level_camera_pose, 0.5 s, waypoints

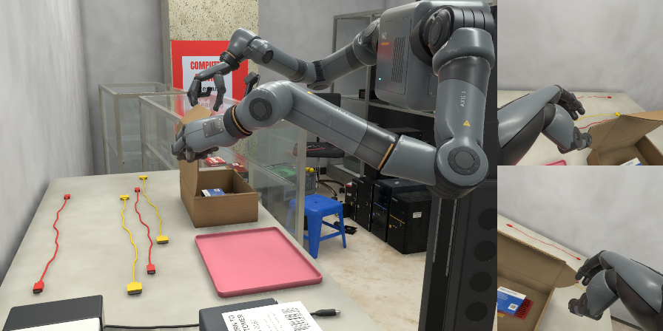R -122 155 1308, -6 98 -17, -99 -8 -14, 37, tips 17 20 123, 26 74 125, 6 73 125, -13 40 66. L -109 206 940, -21 64 74, 96 -1 28, 36, tips 17 -21 124, 26 -73 125, 6 -73 125, -13 -40 66. Base. Camera 419, 0 25 97, 100 0 0
R470539577494598483401492486037t500500500i500500500m500500500r500500500 L473551485479564574596499528036t500500500i500500500m500500500r500500500 B500500500

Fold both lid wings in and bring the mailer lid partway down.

R453547582513582445402501478037i500500499 L473552485479564574596499528036i500499500r500500499
